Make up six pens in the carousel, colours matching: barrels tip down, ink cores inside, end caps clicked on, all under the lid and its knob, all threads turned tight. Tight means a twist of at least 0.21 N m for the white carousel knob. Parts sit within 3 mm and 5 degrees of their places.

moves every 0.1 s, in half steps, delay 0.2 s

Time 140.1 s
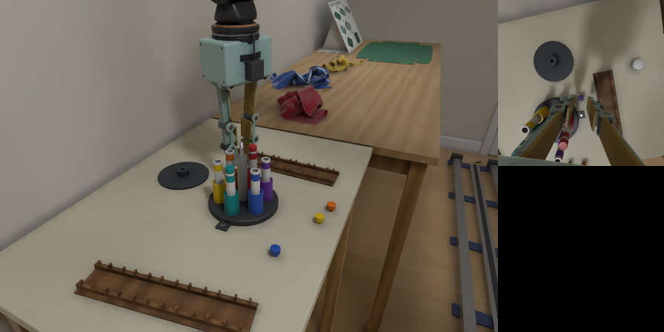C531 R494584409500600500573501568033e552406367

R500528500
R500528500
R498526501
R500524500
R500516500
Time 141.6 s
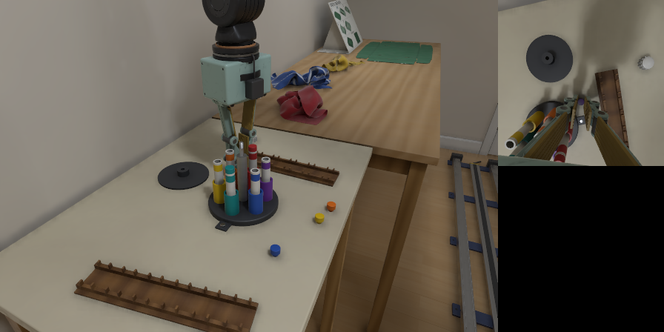C531 R494593409500600500573500569016e548412369

hold
R500472500500498500500
R502440499500496500500
R505406493500490500500
R507398487499482498500
R512396476499476498500
R517404467498476496500
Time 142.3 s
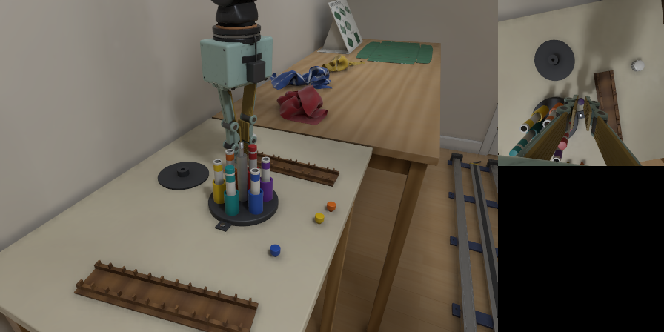C531 R495580408499600501569500572016e556400363

R525428452498478496500
R531456437498480496500
R539488422496480497500
R543508416496480497500
R536524428496484497500
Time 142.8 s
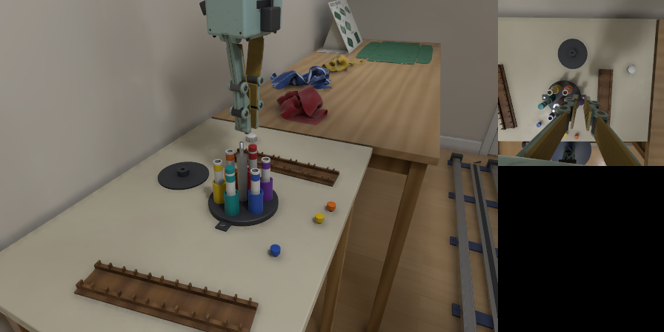C531 R501561397499600501553499585016e565386351

R528528448
R516520474496496497500
R506508490497498499500
hold
hold
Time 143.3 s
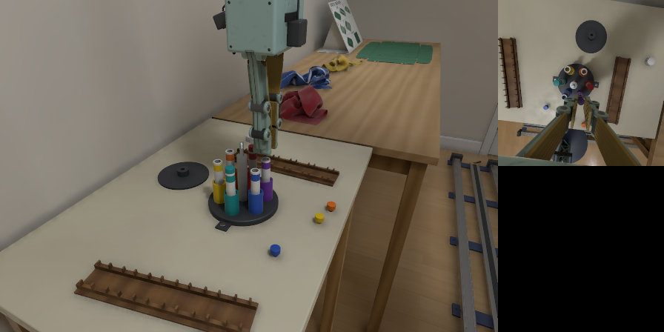C531 R508565383500600500545500590016e565384347

hold
hold
R500504500
R498508501
R498510501
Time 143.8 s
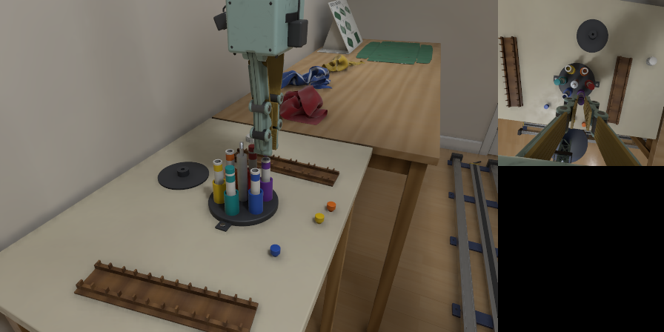C531 R508566383500600500545500589016e565384347

R499512498
R499512498
R500512500
R500510500
R500510500
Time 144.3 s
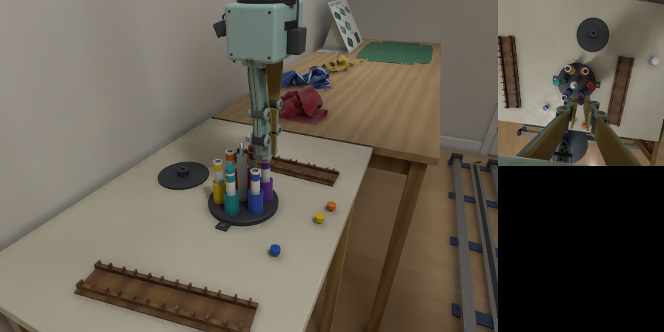C531 R507569383500600500545500589016e563386348

R500512500
R500516500
R500518500
R500500500
hold
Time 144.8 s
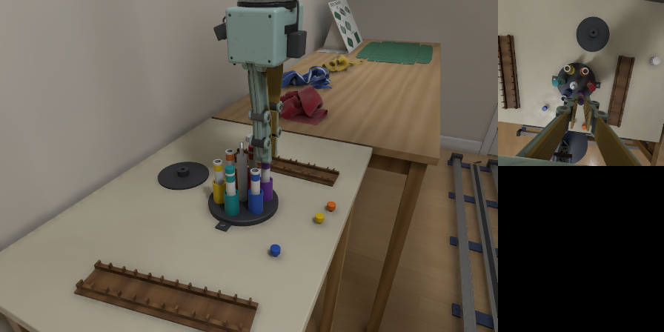C531 R507569383500600500545500589016e562386348

hold
hold
hold
hold
R500502500500500500511
hold
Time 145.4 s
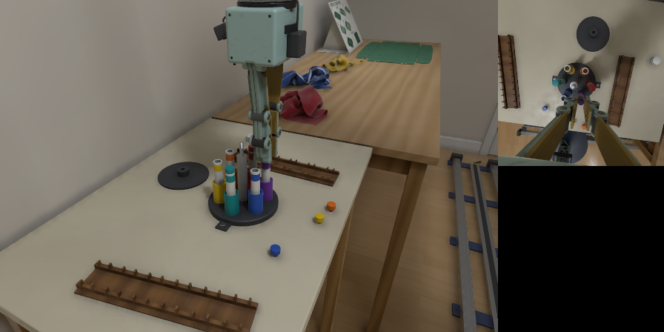C531 R508569383500600500545500589016e562386348

hold
hold
hold
hold
R502482499
R506466495
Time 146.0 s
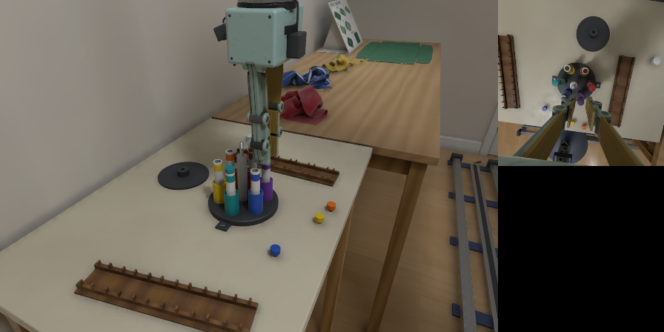C531 R508569383500600500545500589027e562386349

R527472482
R546498468500500500506
R567524455
R580536444
R581554444
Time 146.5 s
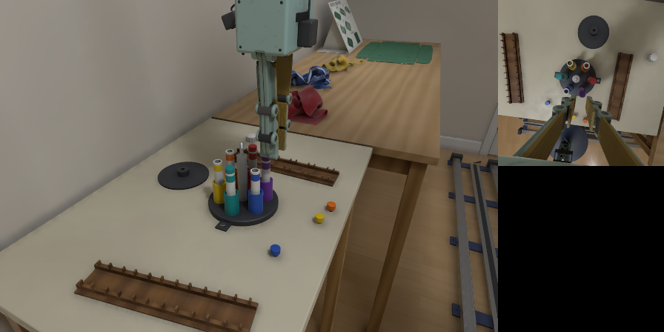C531 R514566379500600500545500589032e568381345

R573566450
R550570466
R527562482
R511538495
hold
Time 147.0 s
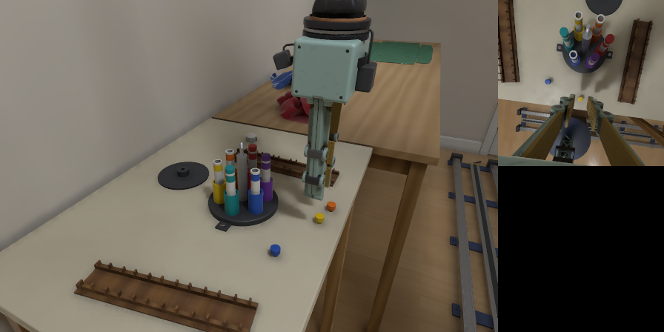C531 R531581367499600501545500589033e563385347

R500498500
hold
hold
hold
R500510500
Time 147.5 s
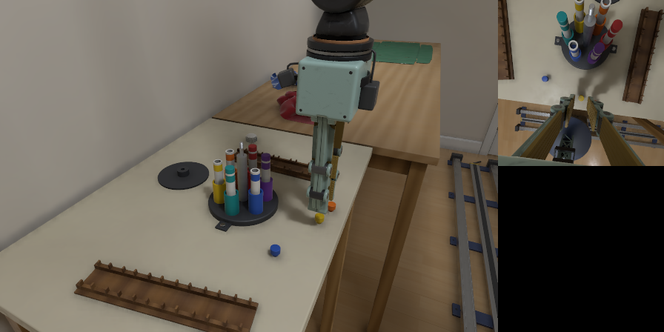C531 R532584366500600500545500589033e562387348

R501520502
R501528502
R500530500
R500528500
R500524500
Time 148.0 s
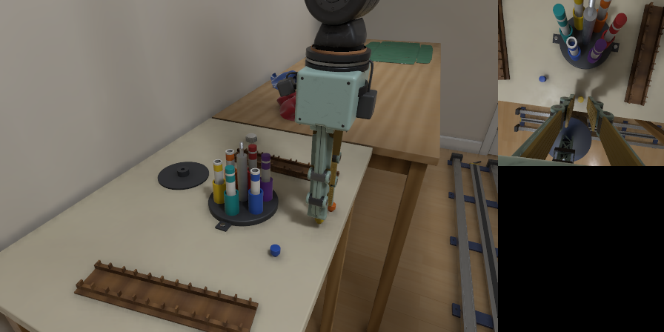C531 R532589367500600500545500589033e558391351

R502514499
R500508500
hold
hold
R500500500500502500474
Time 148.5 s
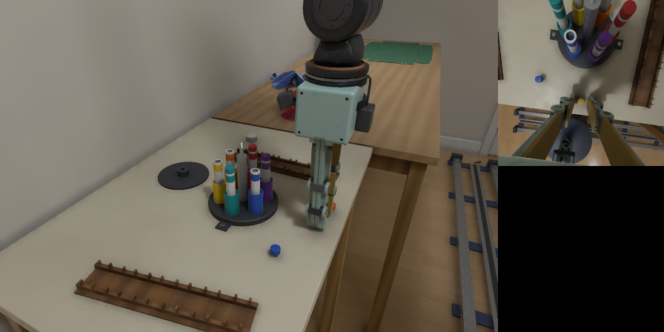C531 R532593367500600500545500589033e556394352

hold
R500500500500500500500
hold
hold
hold
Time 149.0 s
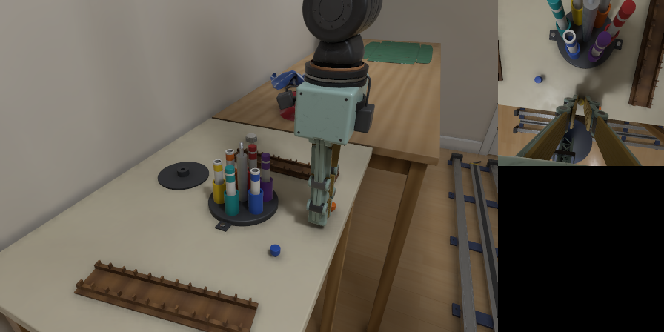C531 R532593367500600500545500589016e556394352

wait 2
R497470499
R496440500
R486412503
R471406510
R454406514
R438414520
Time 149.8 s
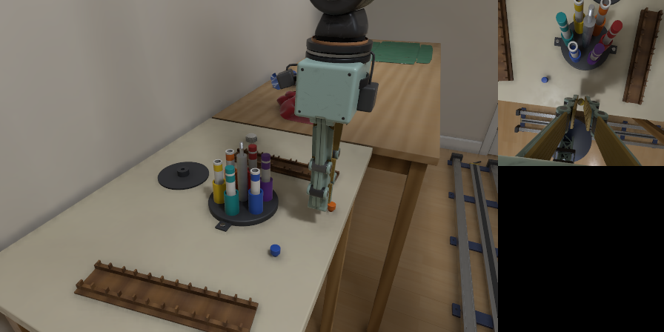C531 R530580367499600500545500589016e565382345

R423430525
R411440529
R403452531
R400464532
R400478532
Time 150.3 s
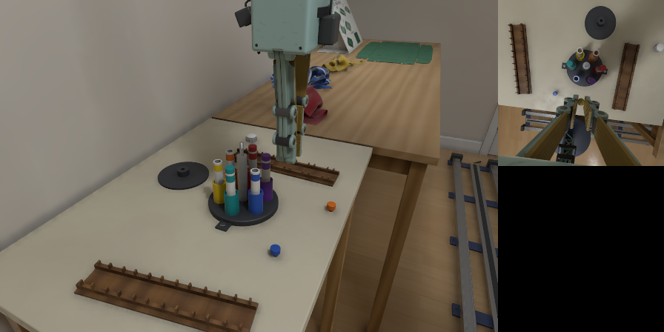C531 R512560373501600500545500589016e568378340

R400492532
R413514528
R434534520
R459550512
R480552505
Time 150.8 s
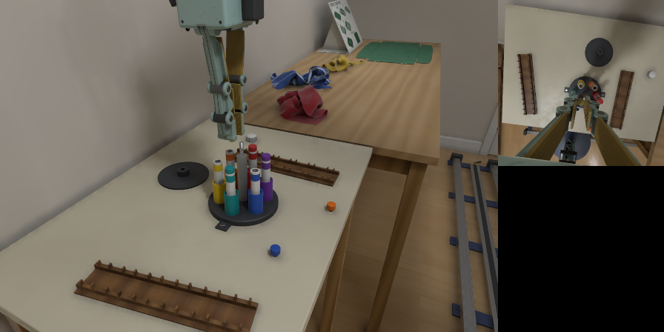C531 R489557380502600499545500589016e557388343

R495534503
hold
R500500500
hold
hold
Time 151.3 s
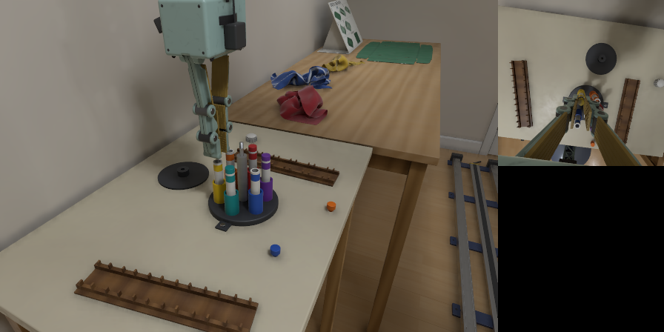C531 R485565381500600500545500589016e553392345

hold
R500502500
R500508500
R500512500
R500512500
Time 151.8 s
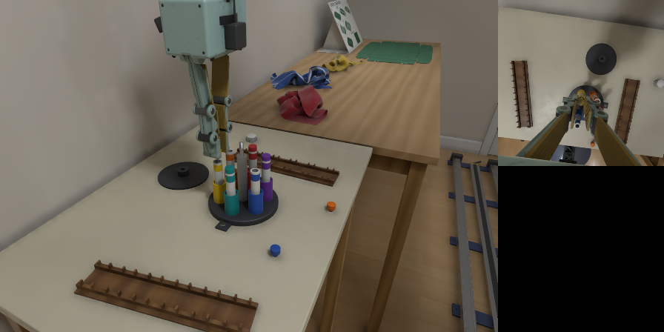C531 R485566381500600500545500589016e553393345

R500510500
R500510500
R500512500
R500512500
R500512500
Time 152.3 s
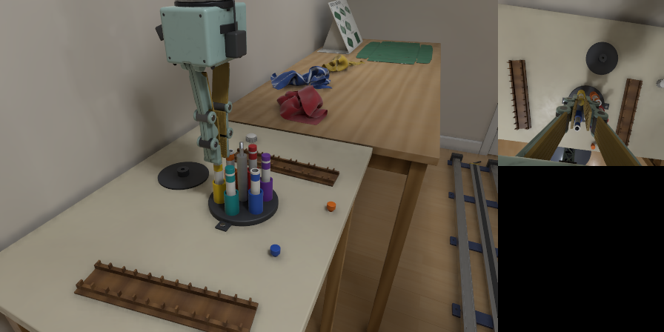C531 R485569381500600500545500589016e551394346

R500516500
R500500500
hold
hold
hold
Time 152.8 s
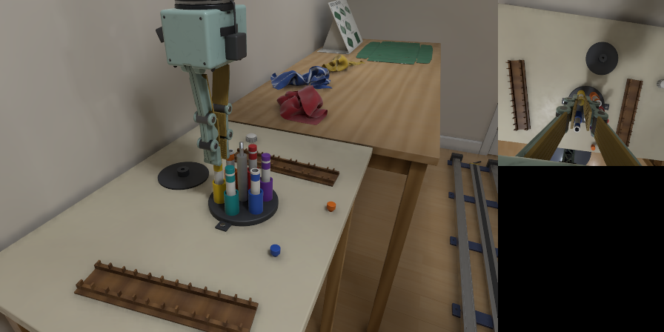C531 R485569382500600500545500589016e551394346

hold
hold
R500500500500500500511
hold
hold
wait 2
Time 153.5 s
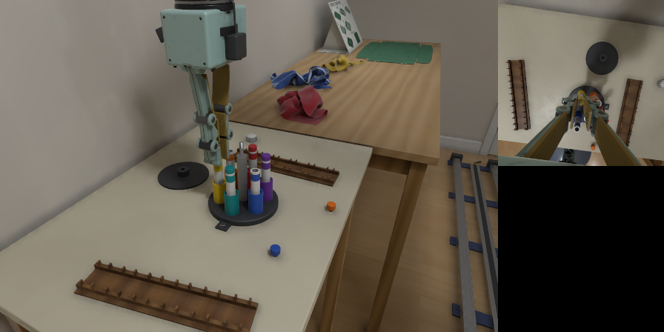C531 R485569382500600500545500589027e551394346

hold
R500478500
R503454496
R511438486
R520444472500500500506
R533468454
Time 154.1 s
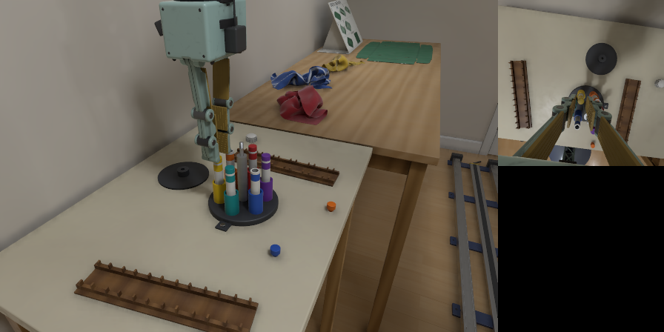C531 R485563381500600500545500589027e555389343

R545494437
R552524425
R557542418
R560554419
R557560422
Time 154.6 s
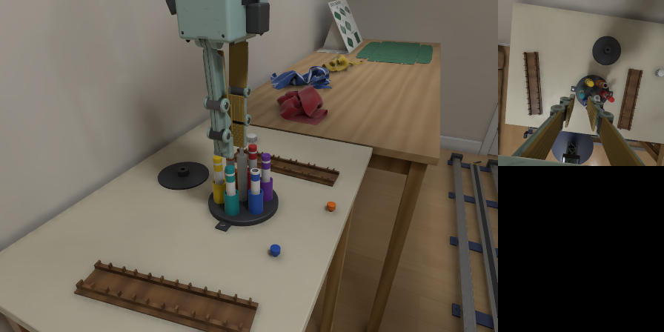C531 R495561366499600501545500589033e560382334

R552570429
R546574436
R533572454
R521560474
R506536490
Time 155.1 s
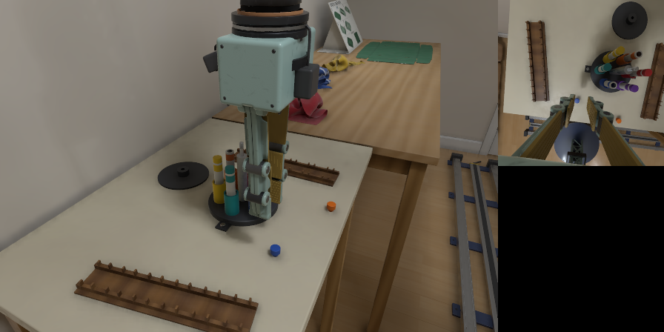C531 R509578348500600501545499589033e553387330

hold
R500498500
hold
R500502500
R500510500
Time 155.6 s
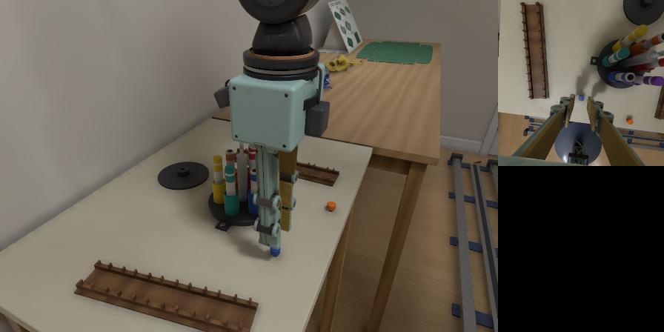C531 R510584346500600500545500589033e550389331

R499518503
R499526503
R500530500
R502530499
R502524499
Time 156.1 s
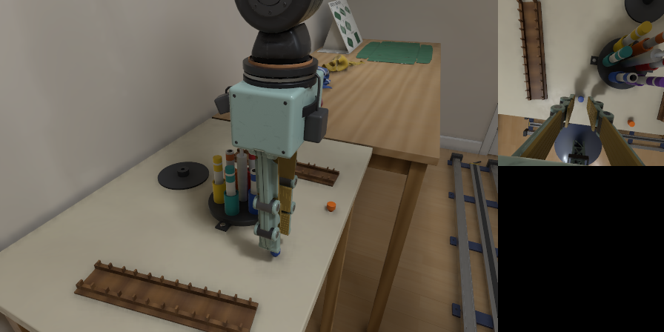C531 R510588346500600500545500589033e546393332

R500514500
R500508500
R500502500
hold
R500500500500500500474
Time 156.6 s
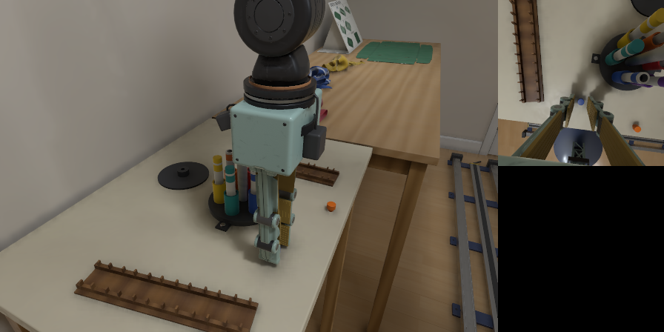C531 R510593346500600500545500589033e544396333

hold
hold
hold
hold
hold
hold
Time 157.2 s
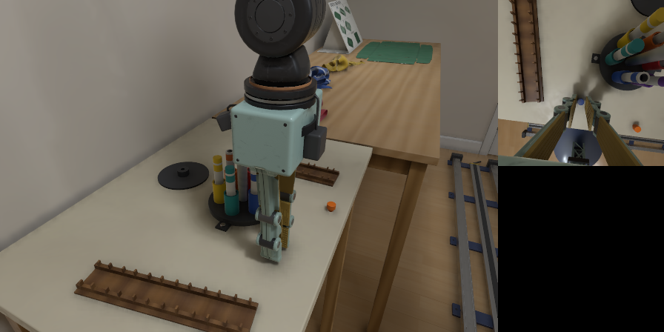C531 R510593346500600500545500589016e544396333

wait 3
R498474501
R498444505
R496416518
R489410537
R484416557
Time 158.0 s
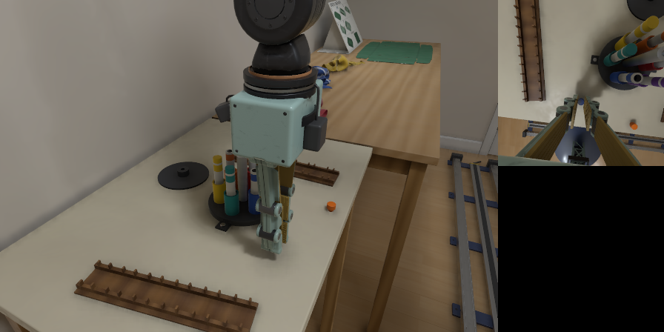C531 R510587346500600500545500589016e547392332

R480428572
R475446584
R475458589
R479480573
R486500552
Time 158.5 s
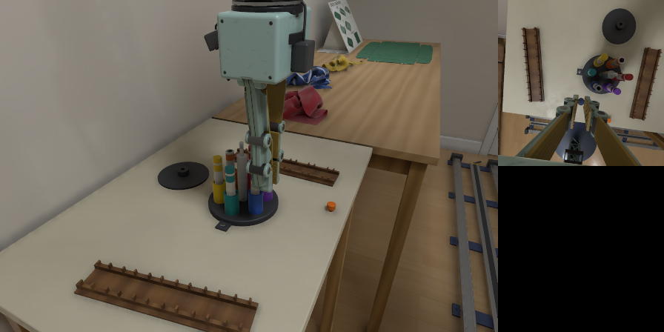C531 R505566363500600499545501589016e562382337

R491508527
hold
R500500500
hold
hold
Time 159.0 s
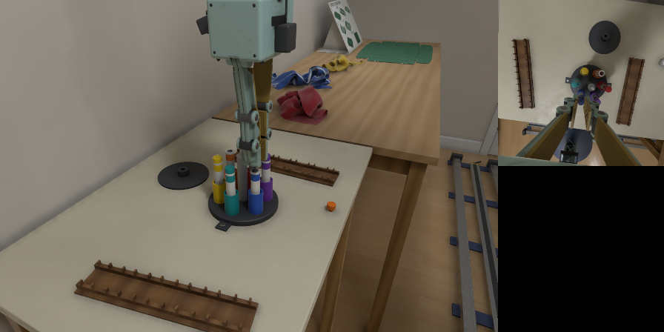C531 R502565373500600499545500589016e561384341

R498506501
R498510501
R498512501
R500510500
R500512500
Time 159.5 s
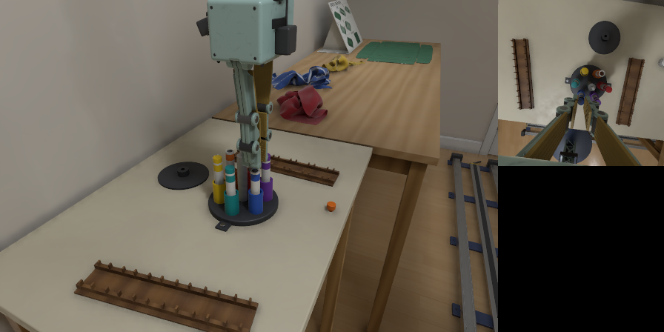C531 R502567373500600500545500589016e560385341

R502512499
R500512500
R500510500
R500514500
R500516500
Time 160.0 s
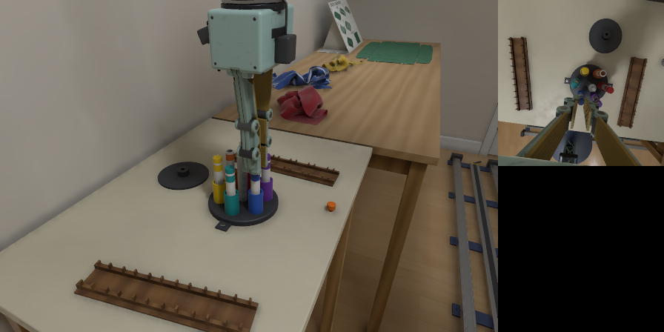C531 R502569373500600500545500589016e559386342

R500500500
hold
hold
hold
hold
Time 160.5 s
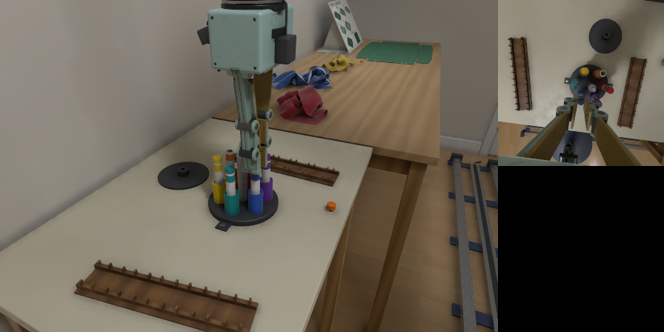C531 R502569373500600500545500589016e559386342

hold
R500500500500500500511
hold
hold
hold
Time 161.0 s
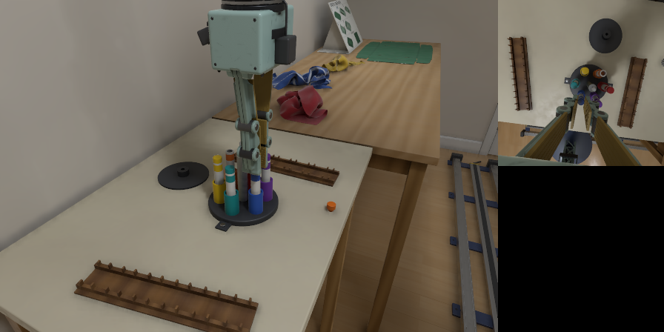C531 R502569373500600500545500589017e559386342

hold
hold
R500478500
R504458500
R521456501
R538476504500500500506
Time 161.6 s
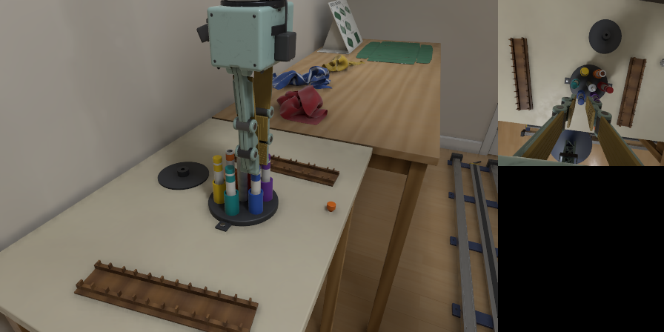C531 R503565373500600500545500589027e562383341

R564506506
R583528505
R593548507
R593556507
R593562507
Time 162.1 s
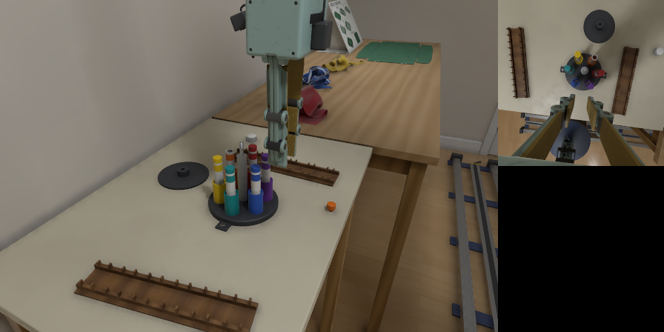C531 R519567374499600500545501589033e569380344

R586566506
R569560503
R547550504
R523528502
R507510501
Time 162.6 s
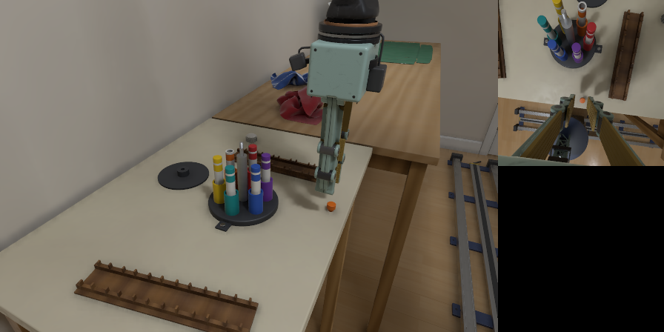C531 R539583375499600500545501589033e568385355

hold
hold
R499510498501500497500
R499520498
R499530498
